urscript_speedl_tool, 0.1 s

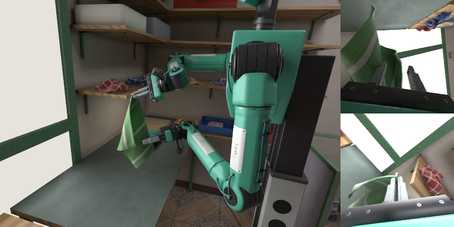R -145 165 833, -90 40 17, -24 -77 59, 5. L -95 373 800, -95 25 -20, 11 -34 -93, 49. Base. Camera 1387, 1 28 96, 100 -5 0

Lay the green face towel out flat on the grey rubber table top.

speedl(in_tool([0.000, 0.000, 0.000, 0.00, 0.00, 0.00]), a=5) # right
rq_move(245) # right
speedl(in_tool([-0.002, 0.000, 0.023, 0.00, 0.00, 0.00]), a=5) # left
rq_move(141) # left
set_base([0.000, 0.000, 0.00])
